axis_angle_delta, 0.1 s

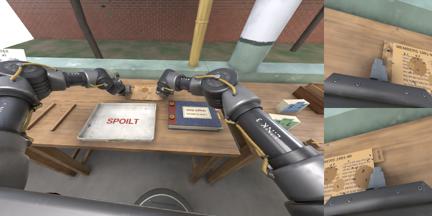R 762 48 18, 73 4 -68, 5 -100 0, 0. L 749 327 19, 73 4 -68, 6 -100 0, 0. Base. Head 6 46. Camera 131 8 502, 69 7 -72, 10 -99 0

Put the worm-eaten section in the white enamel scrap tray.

right position: -0.1 0.7 0.1; rotation: 0.35 -0.80 -0.50 0.2
left position: 0.1 -0.7 0.1
